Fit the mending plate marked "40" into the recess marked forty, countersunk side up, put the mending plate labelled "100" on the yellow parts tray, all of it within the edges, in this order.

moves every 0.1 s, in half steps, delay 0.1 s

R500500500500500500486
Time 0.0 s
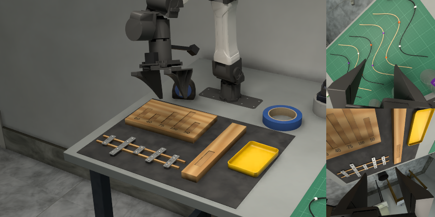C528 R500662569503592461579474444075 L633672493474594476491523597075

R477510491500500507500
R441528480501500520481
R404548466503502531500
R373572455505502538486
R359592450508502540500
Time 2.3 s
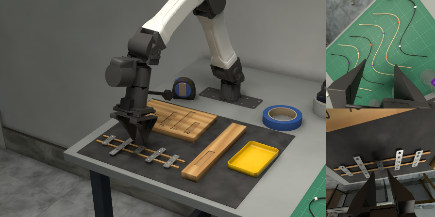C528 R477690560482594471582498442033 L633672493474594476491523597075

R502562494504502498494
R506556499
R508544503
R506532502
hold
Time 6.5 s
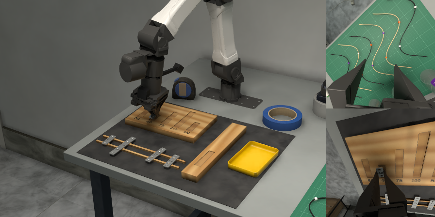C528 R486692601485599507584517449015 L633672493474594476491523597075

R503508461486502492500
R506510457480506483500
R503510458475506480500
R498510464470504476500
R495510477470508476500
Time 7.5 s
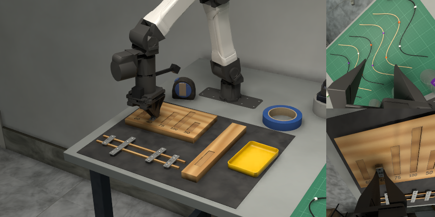C528 R486692600498600497582500442015 L633672493474594476491523597075

hold
hold
R489504488494498501500
R490502493497500500510
R492502494497500500509
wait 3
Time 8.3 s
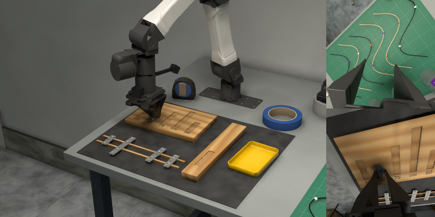C528 R486692600498600496582500442024 L633672493474594476491523597075

hold
R495480494496500502505
R495460489493502503510
R487456469490504503500
R477458442487508505500
R454462409479508512500
R435472383474510516500
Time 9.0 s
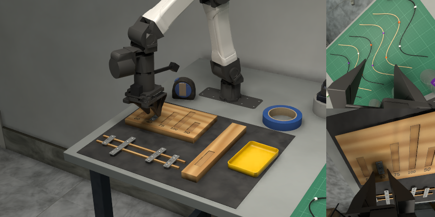C528 R484688597496600494581500442034 L633672493474594476491523597075

R427488368471508516500
R420500363470508518500
R418508364469508520500
R418512366469506520500
R424518378471504516500
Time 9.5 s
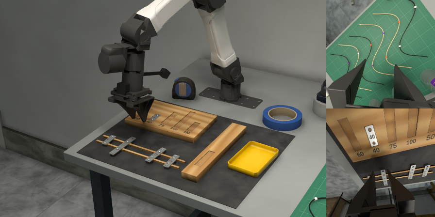C528 R474686579486597482579500439034 L633672493474594476491523597075

R437526395475504514500
R463538427484502506500
R488546458493502500500
R502540477
R506530485
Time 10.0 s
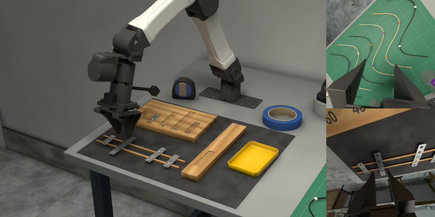C528 R466690567481594473578499438034 L633672493474594476491523597075

R508522489498500496500
hold
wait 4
R504530491500500497500
R500540486498500499496
R501548488
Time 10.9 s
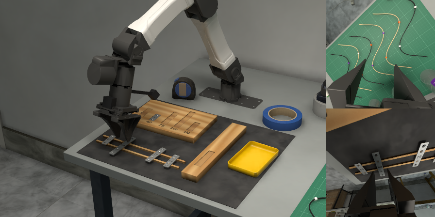C528 R465691566480594472578498438034 L633672493474594476491523597075

R505554493501500496496
R510550497
R510542500
hold
hold
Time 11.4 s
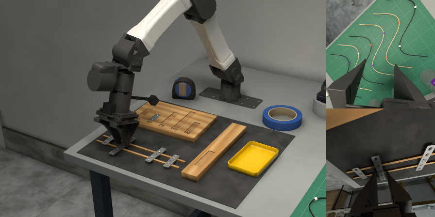C528 R465696566480594472578498437026 L633672493474594476491523597075

hold
hold
R507520497501500496474
hold
hold
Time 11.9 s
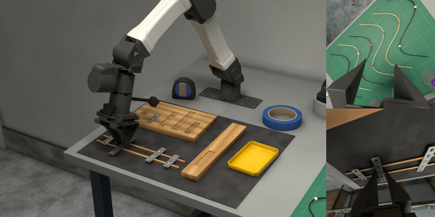C528 R465696566480594472578498437015 L633672493474594476491523597075

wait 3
R508488499500502497500
R513458499498506499500
R530444499501510498500
R554436499504514498500
R584428488504512501500
R612428473502510504500
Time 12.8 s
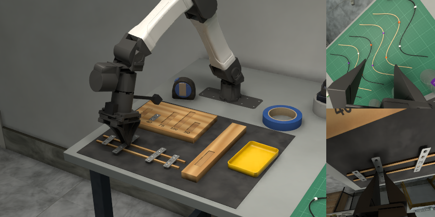C528 R469692566480595474576498435015 L633672493474594476491523597075

R635440468503510502500
R654460472
R658476477
R657484479507512497500
R654486479506514499500
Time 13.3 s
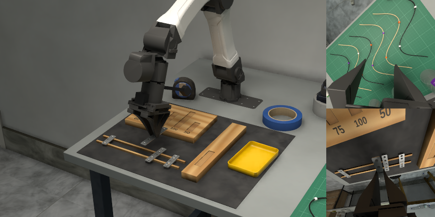C528 R492685558480595474576499435015 L633672493474594476491523597075

R651486477
R650488474503514500500
R647492472
R646500466503514500500
R645508460504512501500
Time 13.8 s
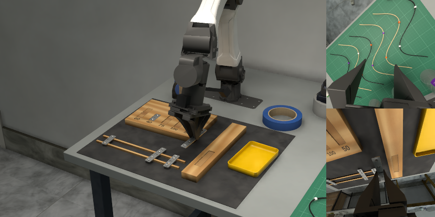C528 R518684552481595475576499435015 L633672493474594476491523597075

R646512459503510500500
R644518455503508500500
R632524448500504500500
R617528448497502500500
R588534469502500501500
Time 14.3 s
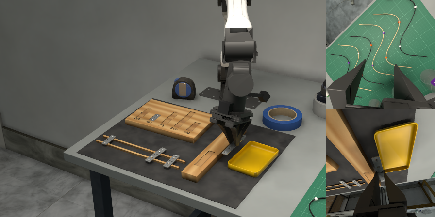C528 R543687545483596476577498436015 L633672493474594476491523597075

R557540491505502503500
R530534499505504503500
hold
R501518498502504504500
hold
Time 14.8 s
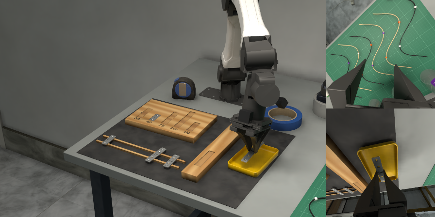C528 R551690545483596478577499436015 L633672493474594476491523597075

hold
hold
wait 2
R505524496500500503500
R509536494
R510544497502498504500
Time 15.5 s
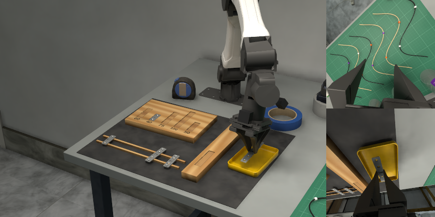C528 R551690544482596478577500436015 L633672493474594476491523597075

R509550501505498503500
R505548506
R503540507505498503500
hold
R500522503
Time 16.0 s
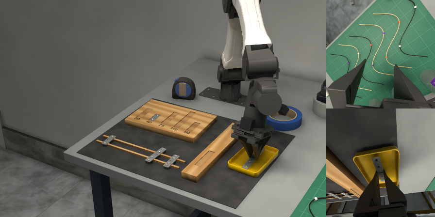C528 R551695545482596479578501437015 L633672493474594476491523597075

hold
hold
R501520506503500502510
R501520506503500502507
hold
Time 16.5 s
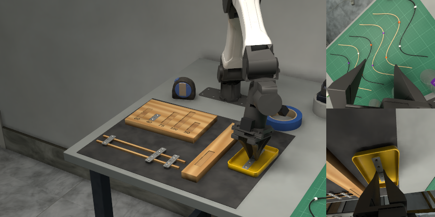C528 R551695544482596478578500437023 L633672493474594476491523597075

hold
R500512510
R501482523508500503500
R503446534510502502519
R507410535508502503500
R512376528502502501532
R517360507490500500500
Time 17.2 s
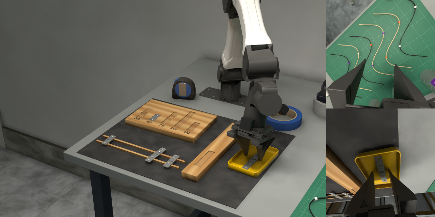C528 R551693547481597483577504437051 L633672493474594476491523597075

R517366493483500500500
R514402498
hold
hold
hold
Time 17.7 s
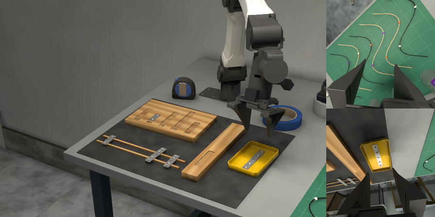C528 R554676546482595475578498437060 L633672493474594476491523597075

hold
hold
hold
hold
hold
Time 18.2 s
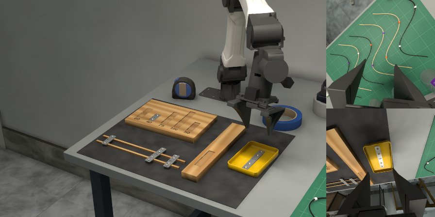C528 R554676547482596478578500437060 L633672493474594476491523597075

hold
hold
hold
hold
hold
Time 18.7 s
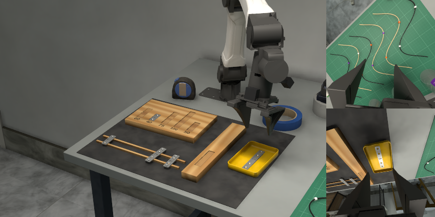C528 R554676547482596478578500437060 L633672493474594476491523597075

done
